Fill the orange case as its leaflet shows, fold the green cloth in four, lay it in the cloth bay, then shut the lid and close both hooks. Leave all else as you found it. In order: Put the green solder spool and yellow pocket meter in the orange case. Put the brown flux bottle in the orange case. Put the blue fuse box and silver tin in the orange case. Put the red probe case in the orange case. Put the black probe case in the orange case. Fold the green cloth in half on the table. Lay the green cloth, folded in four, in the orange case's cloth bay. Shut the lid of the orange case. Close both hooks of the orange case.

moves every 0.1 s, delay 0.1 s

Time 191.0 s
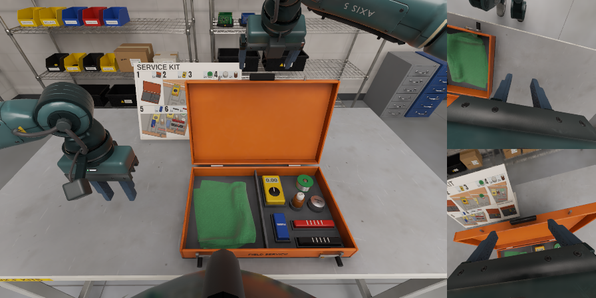C542 R525549383500582557600500500105e582519306 L444595314500600500400500499039e377544279 E500543

L527518529500500499500
L532522534
L534524537500500499500
L535524538
L535524538501500499500e540509527
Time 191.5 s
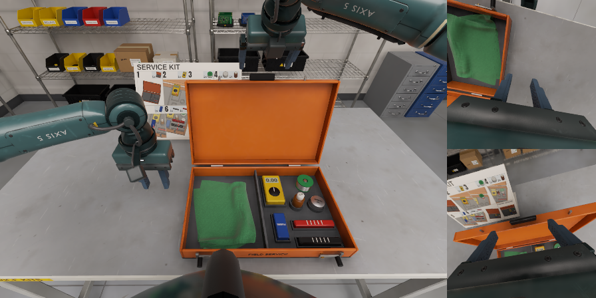C542 R525549383500582557600500500105e582519306 L458605330501600500400501499039e391550294 E500543

L536525538501500499500
L535524538
L531521534501500499500
L526518529501500498500
L519513521
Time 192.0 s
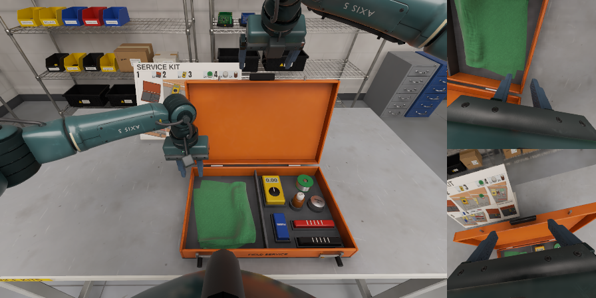C542 R525549383500582557600500500105e582519306 L476618349502600500400502499039e413555306 E500543

L513509515
L507505508
hold
hold
hold
